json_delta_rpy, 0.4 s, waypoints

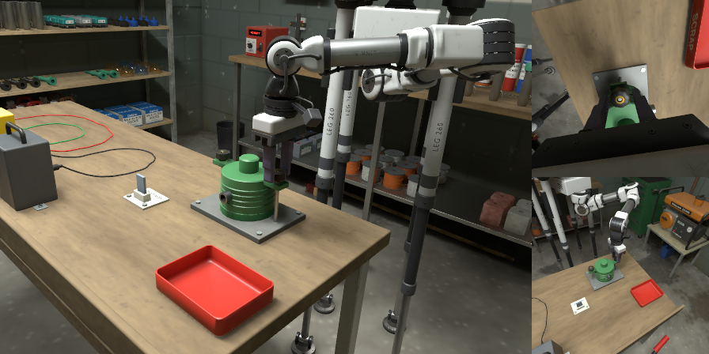R 666 -143 124, 0 0 -100, 95 -31 0, 42. Base. Camera 1417 102 455, -86 -31 -40, -36 93 5

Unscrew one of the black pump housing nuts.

{"arm": {"position": {"x": 0.7, "y": 0.3, "z": -0.1}, "rotation": {"roll": -0.1, "pitch": 0.1, "yaw": -52.0}}, "base": {"forward": -0.1, "left": 0.2, "turn_left": 0.0}}
